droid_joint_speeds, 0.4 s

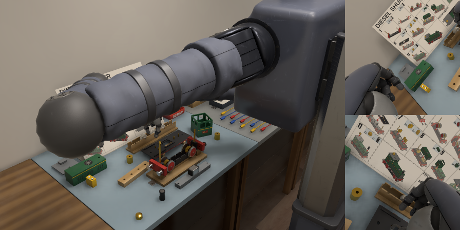R joints 31 13 -60 91 2 -75 63, 522 -1 105, 0 4 -100, 100 -2 0, 15, tips 15 26 125, 15 68 126, 6 44 74, -10 40 66, -21 39 60. L joints 60 83 -80 127 53 -45 38, 441 299 261, 0 0 -100, -94 34 0, 34, tips 15 -13 125, 15 -80 125, 6 -44 74, -10 -40 66, -21 -39 59. Torso joints 819. Base. Camera -257 766 774, 58 -66 -48, -75 -66 0

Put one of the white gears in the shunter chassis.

[0.31, -0.07, 0.10, -0.62, 0.25, 0.32, -0.27, 0.90, 0.000, 0.012, -0.003, 0.000, -0.008, -0.002, 0.000, -0.003, 0.000, 0.000, 0.002, 0.001, 0.002, 0.000, 0.000, 0.01, 0.00, 0.00, 0.01, 0.01, -0.01, 0.00, 0.64, 0.000, 0.000, 0.000, 0.000, 0.000, 0.000, 0.000, 0.000, 0.000, 0.000, 0.000, 0.000, 0.000, 0.000, 0.000, -0.003, 0.000, 0.000, 0.000]
